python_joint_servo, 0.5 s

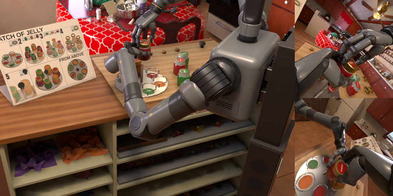R joints 115 84 -107 117 125 -43 -21, 543 -154 224, 1 -1 -100, 46 89 -1, 50, tips 17 16 124, 27 83 125, 6 81 124, -14 43 56. L joints 35 17 -30 97 88 -50 37, 539 -150 180, -50 -84 -20, -86 51 0, 54, tips 17 -14 123, 27 -85 125, 6 -85 124, -13 -42 57. Torso joints 653. Base. Camera -218 1118 870, 42 -73 -54, -85 -52 4
right.servo_j([2.015, 1.463, -1.870, 2.045, 2.178, -0.751, -0.359])
right.gripper.move(0.050)
right.move_thumb(0.017, 0.016, 0.124)
right.move_index(0.027, 0.083, 0.125)
right.move_middle(0.006, 0.081, 0.124)
right.move_ring(-0.014, 0.043, 0.056)
left.servo_j([0.619, 0.302, -0.521, 1.690, 1.533, -0.872, 0.643])
left.gripper.move(0.054)
left.move_thumb(0.017, -0.014, 0.123)
left.move_index(0.027, -0.085, 0.125)
left.move_middle(0.006, -0.085, 0.124)
left.move_ring(-0.013, -0.042, 0.057)
torso.move(0.653)
base.move(0.000, 0.000, 0.000)

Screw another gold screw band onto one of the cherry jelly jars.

right.servo_j([2.200, 1.483, -2.133, 2.316, 1.315, -0.747, 1.029])
right.gripper.move(0.035)
right.move_thumb(0.020, 0.044, 0.116)
right.move_index(0.026, 0.066, 0.123)
right.move_middle(0.006, 0.068, 0.121)
right.move_ring(-0.013, 0.043, 0.056)
left.servo_j([0.616, 0.305, -0.519, 1.691, 1.532, -0.872, 0.643])
left.gripper.move(0.039)
left.move_thumb(0.021, -0.042, 0.117)
left.move_index(0.026, -0.069, 0.123)
left.move_middle(0.006, -0.069, 0.121)
left.move_ring(-0.013, -0.042, 0.056)
torso.move(0.654)
